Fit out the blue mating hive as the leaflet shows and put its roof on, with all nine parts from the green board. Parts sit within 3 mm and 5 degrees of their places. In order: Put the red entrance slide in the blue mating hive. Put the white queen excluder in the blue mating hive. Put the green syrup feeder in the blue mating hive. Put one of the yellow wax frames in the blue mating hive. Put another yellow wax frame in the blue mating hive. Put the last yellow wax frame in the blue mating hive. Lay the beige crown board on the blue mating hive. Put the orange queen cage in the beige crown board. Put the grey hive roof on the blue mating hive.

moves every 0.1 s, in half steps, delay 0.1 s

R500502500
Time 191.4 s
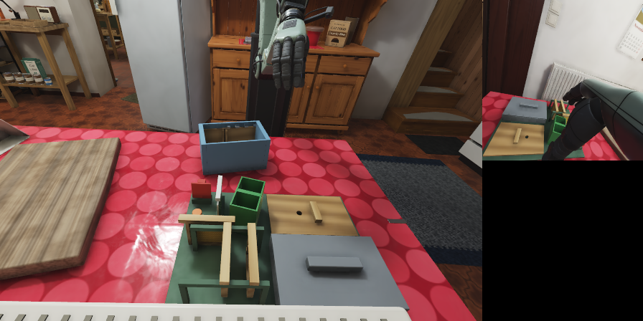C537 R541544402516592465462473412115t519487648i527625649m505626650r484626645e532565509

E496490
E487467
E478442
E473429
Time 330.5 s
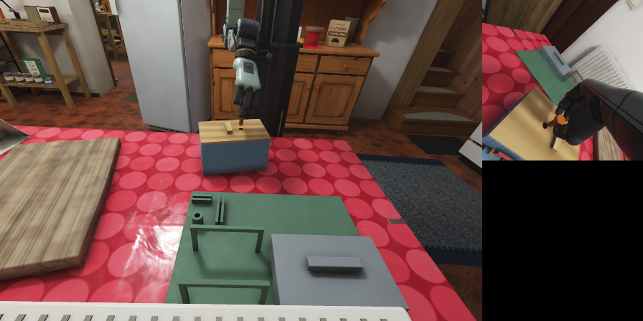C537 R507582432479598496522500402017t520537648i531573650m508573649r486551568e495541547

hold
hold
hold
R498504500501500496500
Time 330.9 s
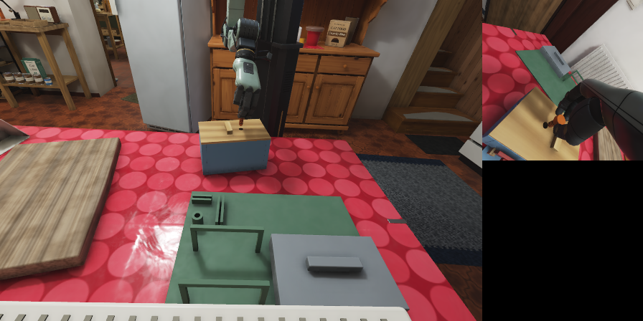C537 R507582432480598496522500402017t520537648i531573650m508573650r486552567e495541547

R498504500503500493500
R498506500502500491500
R498510500502500491500
R498518500
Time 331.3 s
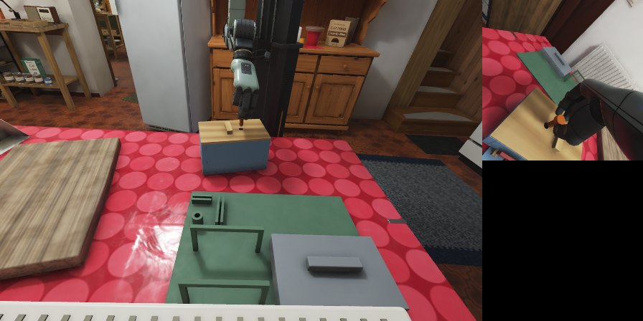C537 R507583432485599497522501402017t520537648i531573650m508573650r486552567e496541547

R498524500
R500526500
R500528500
R500528502
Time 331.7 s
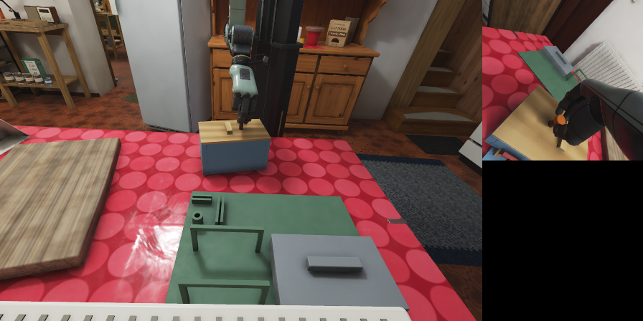C537 R507587432486599498522501402017t520537648i531573650m508573650r486552567e497541547

R500526502
R500524500
R500520500
R500512500
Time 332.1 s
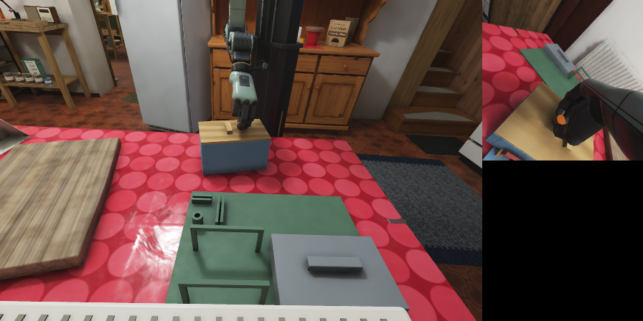C537 R507593432486599498522501402017t520537648i531573650m508573650r486552567e497541548

hold
hold
Rt500510497i499494498m500495498
Rt500503499i500498499m500498499
Rt500499500i500501500m500501500
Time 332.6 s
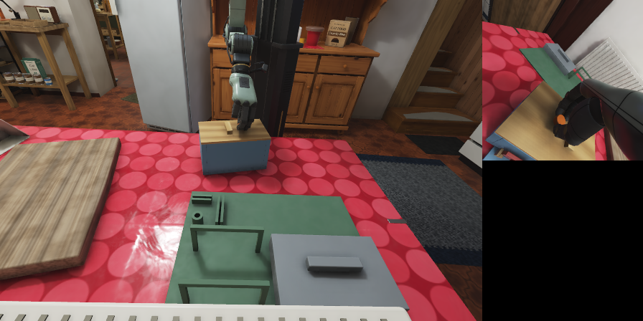C537 R507593432486599498522501402017t519536648i531573650m508573650r486552567e497541548

hold
Ri500501500m500501500
Rt500499500i500501500m500501500
Rt500497500i500503500m500503500
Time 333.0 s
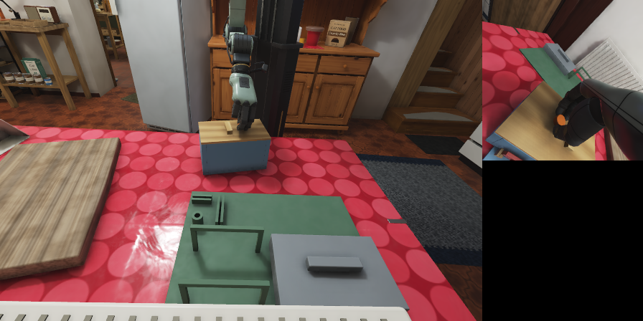C537 R507593432486599498522501402021t519535648i531575650m508574650r486552567e497541548

Rt500493500i500509500m500509500r500498504
Ri500507500r500497507
R500500500t500497500r500498509
R500482500r500499507
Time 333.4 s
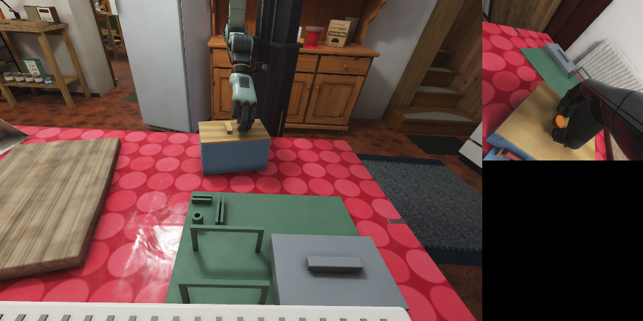C537 R507593432486599498522501402035t519529648i531583650m508583650r486549572e497541548

R500462498r500500505
R504448489500502498500
R513442473501502496500m501500500r500500502
R525446437502502491500
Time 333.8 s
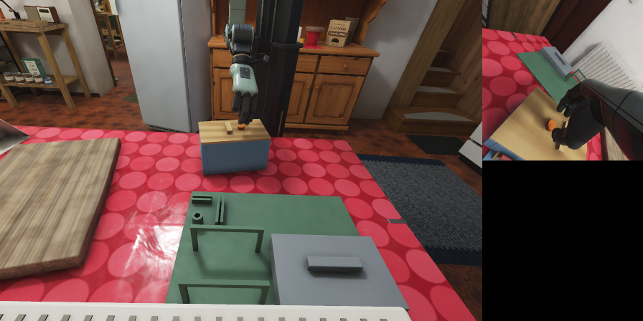C537 R508584431487599497521500402036t519528648i531583650m508584650r486549579e497541546

R537454406501504487500
R542460391503506487500
R544464390503506485500
R544464388501506484500
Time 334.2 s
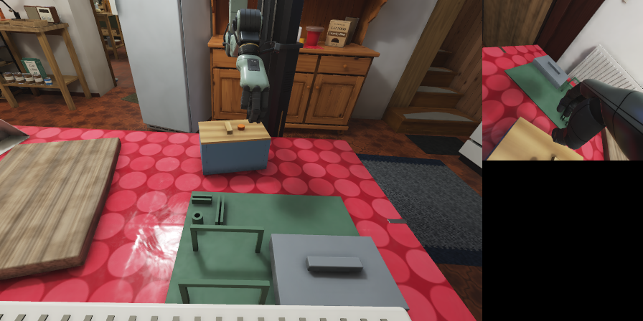C537 R516574411496600500518500402035t519528648i531583650m509584650r486549580e499546524

R544464388501506484500
R545462386499506486500
R545464386499506486500
R545464386501506484500
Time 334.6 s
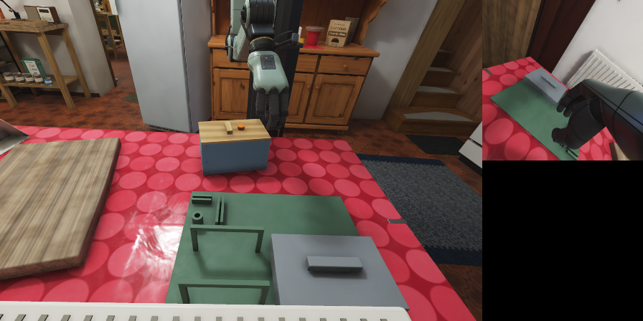C537 R527565386507600501513500401035t519529648i531583650m509584650r486549580e502545496

R545464386501506484500
R546462388499506484500
R546462388499506484500
R545464386499506484500
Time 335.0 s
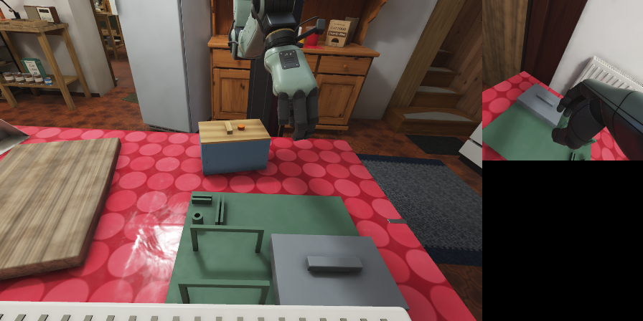C537 R538557361519598502509500400035t519529648i531583650m509584650r486549580e506537471

R545466386497506484500
R543468393497508486500
R540468398499508486500
R537470406497506486500
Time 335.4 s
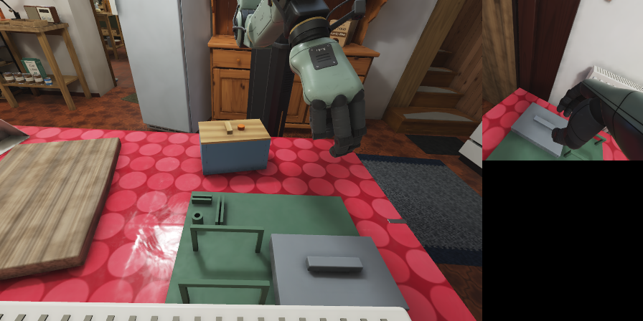C537 R548549337529596502504501400035t519529648i531583650m509584650r486549580e511523449

R533474413497506488500
R528480429498504490500
R521484446496504493500
R512494469497504495500
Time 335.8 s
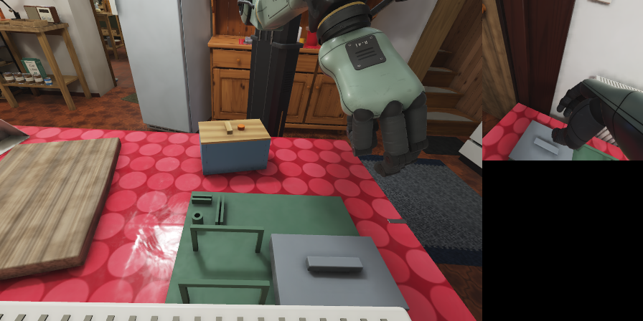C537 R555542319537593502502501400035t519529648i531583650m509584650r486549580e514506433

R504500489
hold
hold
R500504500
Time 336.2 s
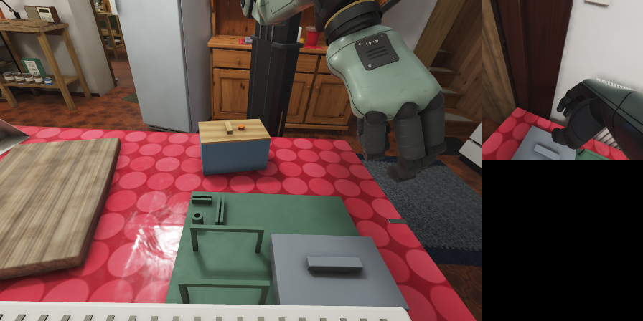C537 R557541316539592501500500400035t519529648i531583650m509584650r486549580e515502430

hold
R500508500e500504500
R500516500e500514498
R500526500e500524498
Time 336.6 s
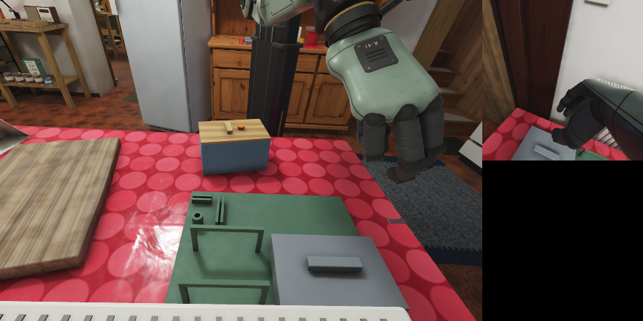C537 R557542316539592500500500400035t519529648i531583650m509584650r486549580e515502431

R500534500e500532500
R500542500e500538500
R500550500e500542500
R500554500e500542500
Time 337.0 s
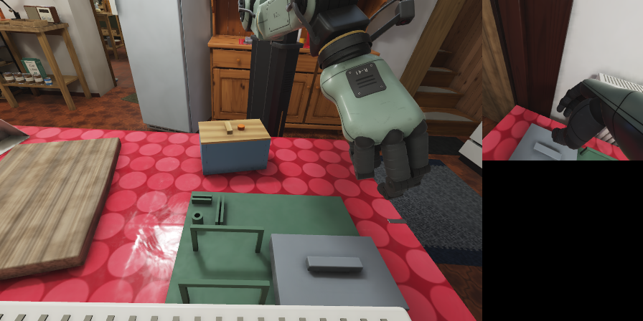C537 R557551316539592500500500400035t519529648i531583650m509584650r486549580e515509431

R498550500e500542500
R498544500e500540500
R500540500e500538500
R500540500e500538500
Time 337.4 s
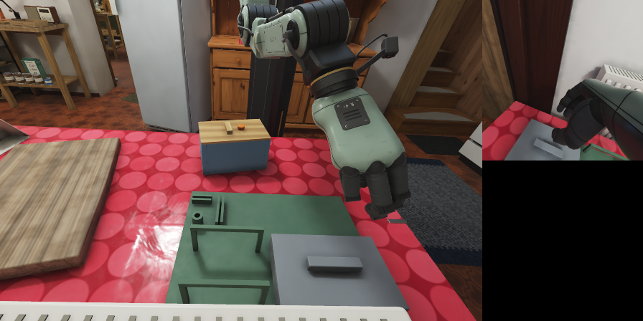C537 R556561316539592500500500400035t519529648i531583650m509584650r486549580e515519431

R500540500e500538498
R500542500e500538498
R500540500e500538498
R500542500e500538500
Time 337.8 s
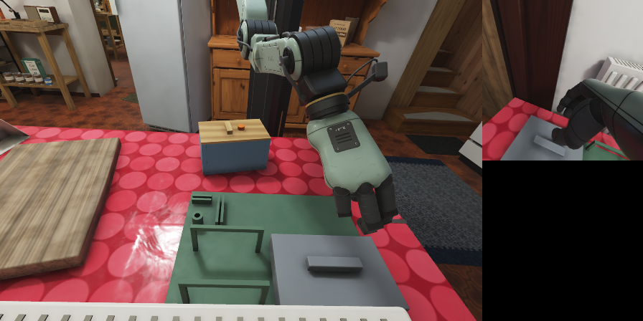C537 R557570316539592500500500400035t519529648i531583650m509584650r486549580e515527431

R500540500e500538500
R500540500e500538498
R500540500e500540498
R500542500e500540500
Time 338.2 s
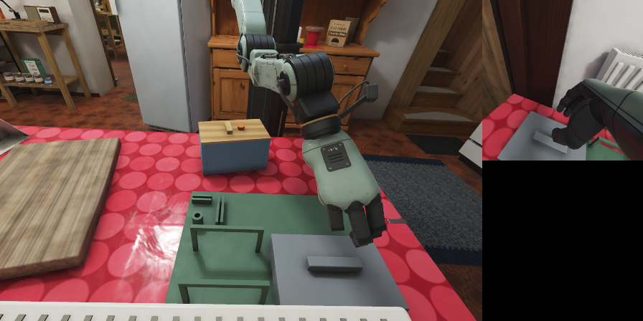C537 R557578316539592500500500400035t519529648i531583650m509584650r486549580e515536431

R500544500e500540500
R500542500e500540500
R500542500e500540500
R500542500e500540500
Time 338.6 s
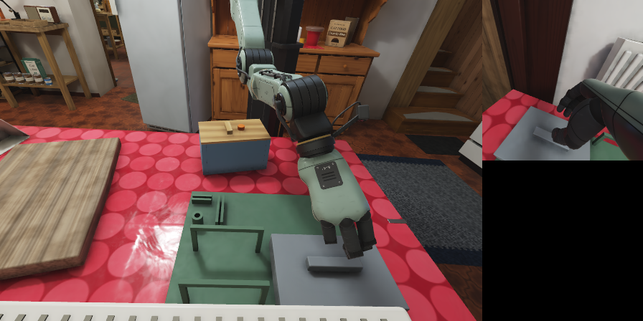C537 R557587316539592500500500400035t519529648i531583650m509584650r486549580e515545431

R500544500e500540500
R500542500e500540500
R500542500e500540498
R500538500e500540498
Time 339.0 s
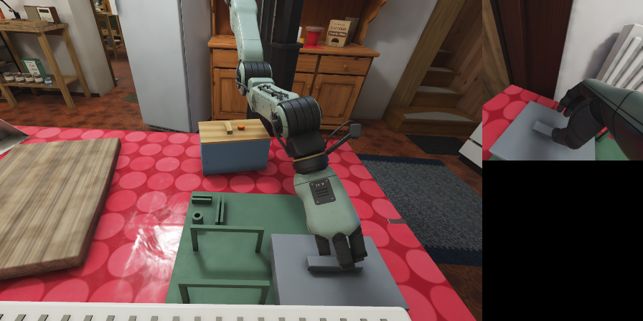C537 R557597316539592500500500400035t519529648i531583650m509584650r486549580e515554431

R500528500e500536498
R500518500e500522498
hold
hold
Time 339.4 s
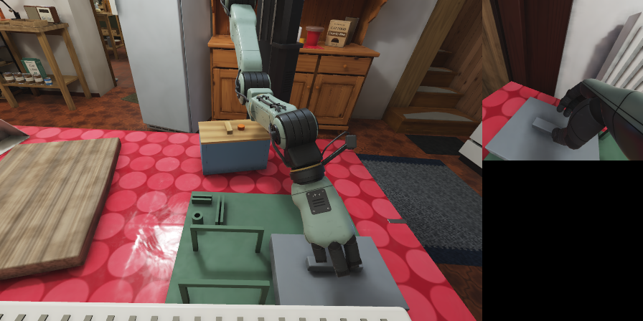C537 R557602316539592500500500400035t519529648i531583650m509584650r486549580e515562430

R500522502m500499500
R502542502t500502500i499499500
R506550501t501506499i499497499m499497499r500500497
R506546501t500501500i499500500m500499500r500499500
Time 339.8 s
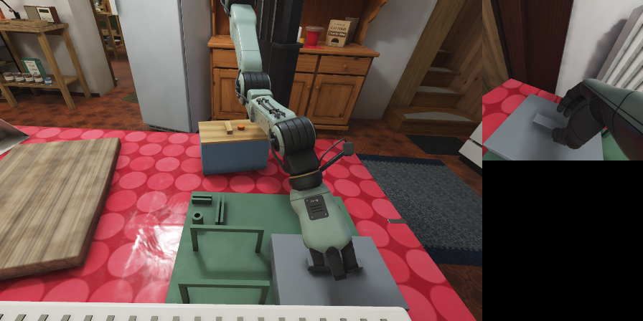C537 R557607316539592500500500400034t519530648i531582650m508583650r486549580e515562431

R506540501i500501500m500501500r500500501
R504530501
R502516500
R500508500
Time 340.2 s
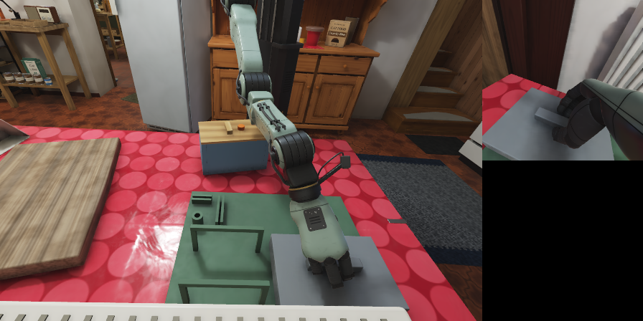C537 R558614317539592500500500400033t519530648i530583650m508583649r486549580e515563431

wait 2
Rt500502500i500498500m500498500
Rt500504500i500496500m500496500
hold
Rt500503500i500496500m500496500
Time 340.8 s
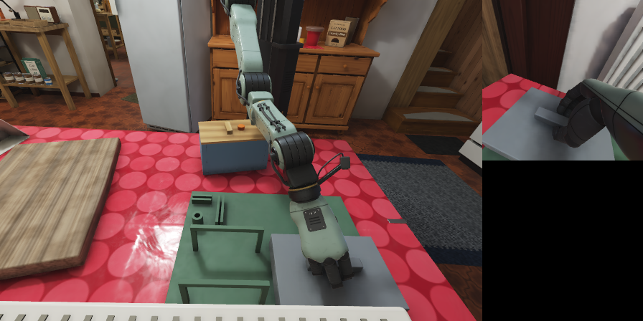C537 R558614316539592500500500400028t520533648i530580650m508580649r486549580e515563431

Rt500503500i500496500m500496500
Rt500503500i500496500
Rt500500501i500496500m500496500
Rt500498500i500501500m500496501
Rt500505499i500498500m499499500
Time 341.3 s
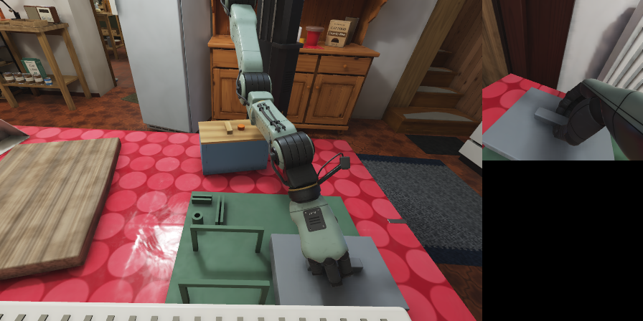C537 R558614316539592500500500400022t520535649i531576650m509576650r486549580e515563431

Rt501517495i499492497m499495497r500500497
Rt503527491i498487496m499489495r500500496
Rt503529490i498486495m499487494
Ri498485495m499487495r500500497
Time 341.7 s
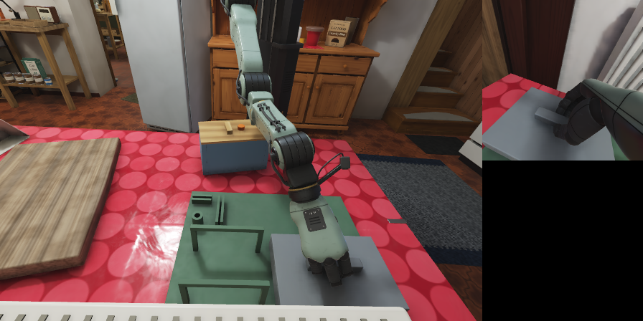C537 R558614317539592500500500400018t520537648i530575650m508575649r486549577e515563431

Rr500500497
Rr500500497
Rr500501497
Rr500501497
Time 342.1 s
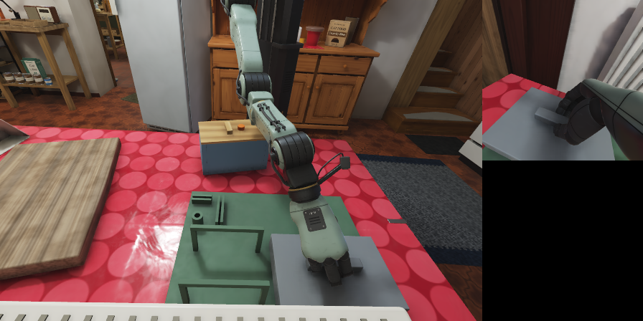C537 R558614317539592500500500400018t519538648i531575650m508575649r486549573e515563431

R500502500
R500492500r500501497e500490500
R500478500t503525491i498487495m500488495r500501497e500474498
R500462498t502520493i498489496m500491496e500460498
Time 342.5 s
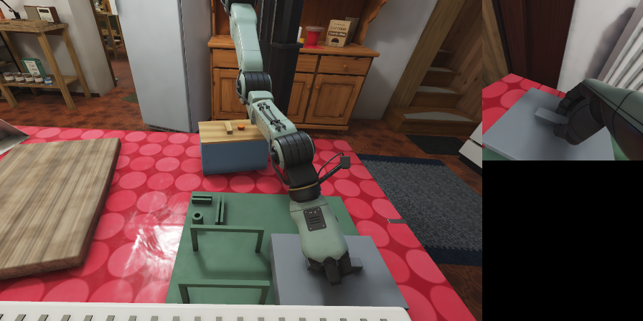C537 R558614317539592501500500400018t519538648i531575650m508575649r486550569e515562431

R500450500t503523492i498487496m500489496r500501498e500456498
R500440500t503526491i498486496m499488495r500501499e500456498
R500448500t503528489i498485495m499487494e500458498
R500458500t503528490e500458498
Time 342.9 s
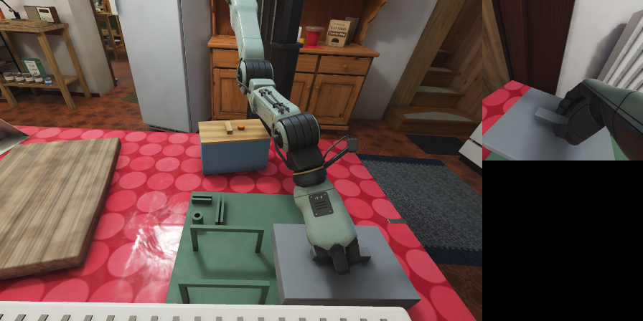C537 R558602316539592500500500400018t519538648i530575650m508575649r486552567e515553431

R500460500e498458498
R500458500e498458498
R498458500e498458498
R498458500e498458498
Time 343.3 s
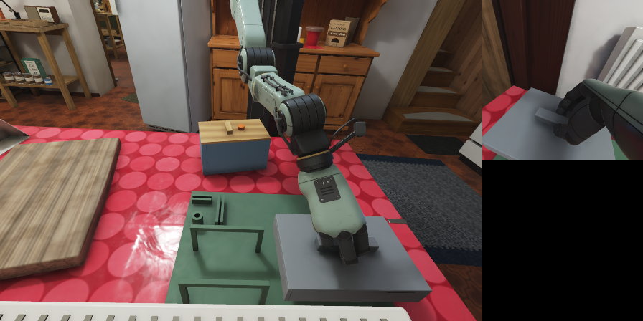C537 R558593317539592500500500400018t519538648i530575650m508575649r486552567e515544431

R500460500e500458498
R500462500e500458498
R500460500e500458498
R500458500e498460498
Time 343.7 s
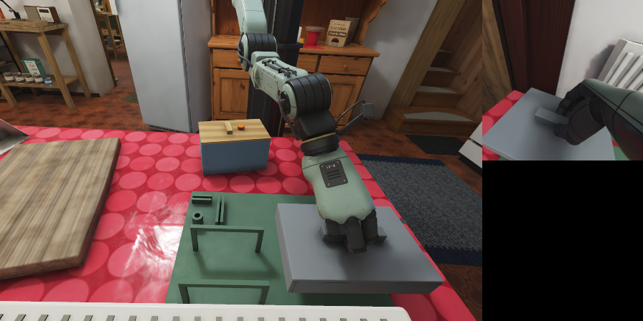C537 R558584316539592500500500400018t519538648i530575650m508575649r486552567e515535431

R498460500e498462500
R498464500e498462500
R500472500e498460500
R500482502e500468500
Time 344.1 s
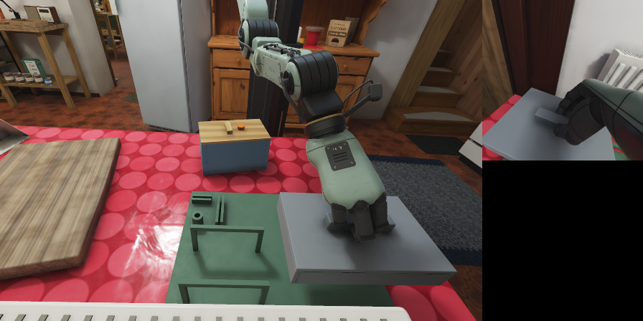C537 R558576316539592500500500400018t519538648i530575650m508575649r486552567e515527431

hold
hold
hold
hold
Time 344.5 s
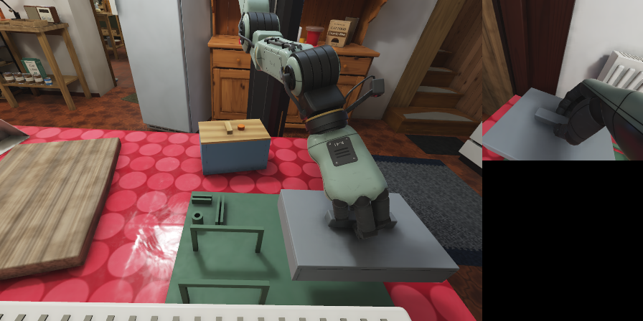C537 R558575317539592500500500400018t519538648i530575650m508575649r486552567e515523431

hold
R490496519500498498500
R480496539
R471498555500496500500
R468494562
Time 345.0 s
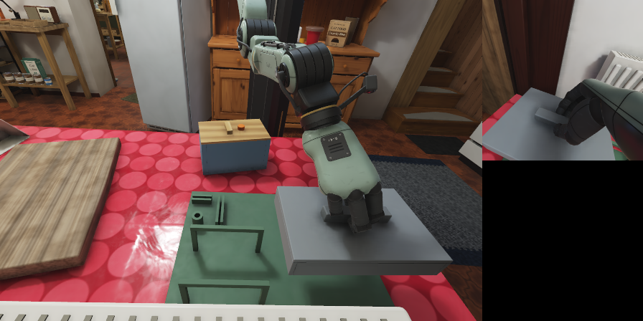C537 R556575320539592500501500400018t519538648i530575650m508575649r486552567e514529435

R464494569502496498500
R459496578502494498500
R453496588502494500500
R449494597502494500500
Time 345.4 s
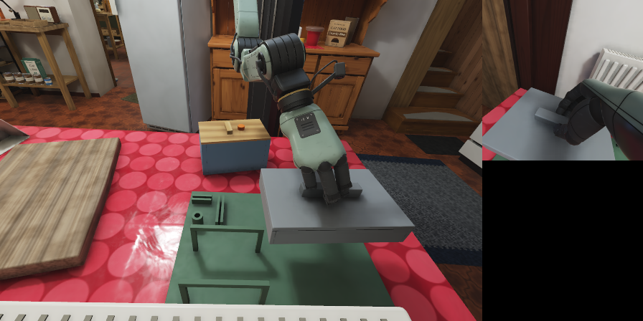C537 R548573335540592501504499400018t519538648i530574650m508575649r486552567e509543448

R445494606502492500500
R443494608502492500500
R443496608502492500500
R443496608504492499500
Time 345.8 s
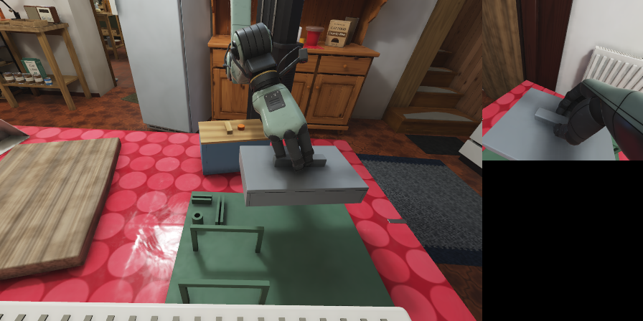C537 R536571358539592502508498400018t519538648i530574650m508575649r486552567e502555466

R443496608504492499500
R443496608502492500500t504528490m499488495
R443496608502494500500
R443496608504494499500
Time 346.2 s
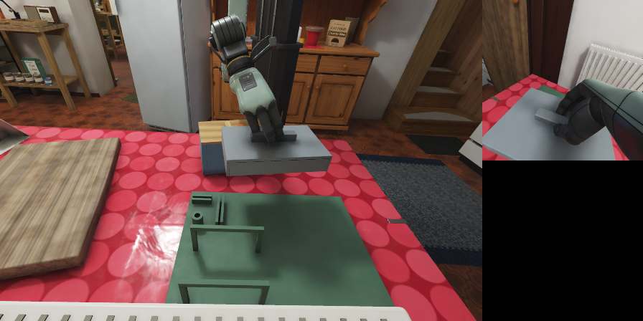C537 R524570381539592503513498401018t519538648i530574650m508575649r486552567e498562484

R443496608504492501500
R443496608502492502500
R443496608502492500500
R445498608504492499500
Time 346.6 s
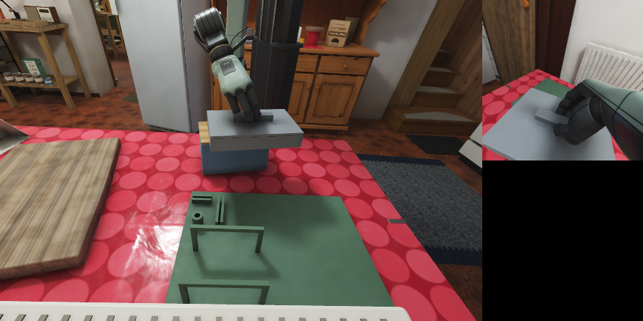C537 R511569405539592505517498401018t519538648i530574650m507575649r486552567e497566501

R446500603504492501500
R456522583
R471548557504496499500
R486554530
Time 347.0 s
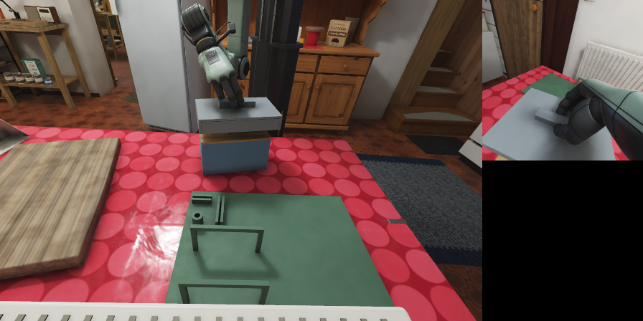C537 R500570426539592507521498402018t519538648i530575650m507575649r486552567e501567515

R496544509
R498526500
hold
hold
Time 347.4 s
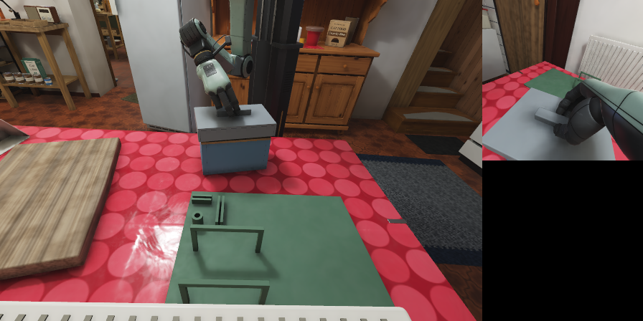C537 R498579430539592509522500402018t519538648i530575650m507575649r486552567e504566520

hold
hold
hold
R503510503498502502500
R503520505498504502500
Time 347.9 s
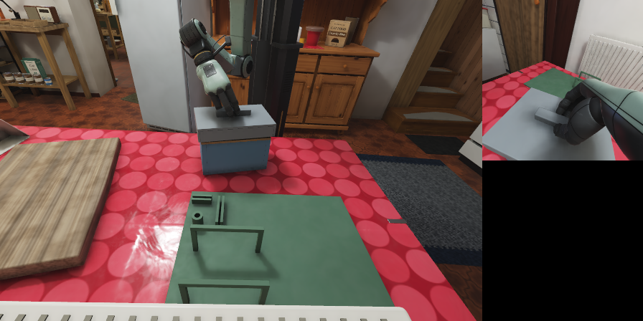C537 R498579430539592508522500402018t519538648i530575650m507575649r486552567e504566520

R503524505
R502524502
R500522500
R500520500
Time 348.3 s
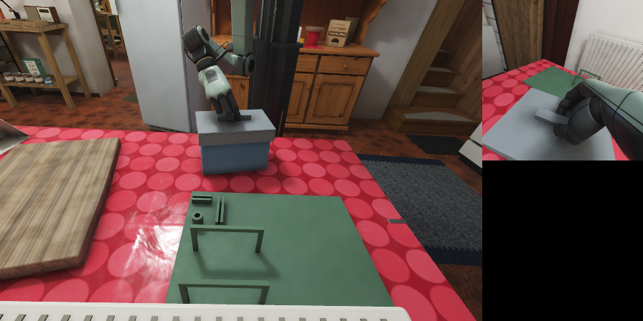C537 R499584431538592508520500402018t519538648i530575650m507575649r486552567e506566524

R500512500
hold
hold
R500504500t502514496i499492498m500494498
Rt500501500i500499500m500499500
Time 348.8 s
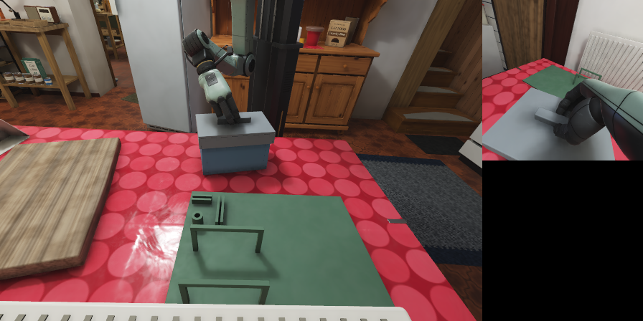C537 R499586431538592507520499402019t519537648i530575650m508575649r486552567e506566525

Rt500499500i500501500m500501500
hold
Rt500500499i500501500m500501500
Rt500500499i500501500m500501500
Rt500495500i500505500m500506500r500500501
Rt500491500i500508499m500511500r500498506
R500502500t501489501i500511500m500516501r500497508
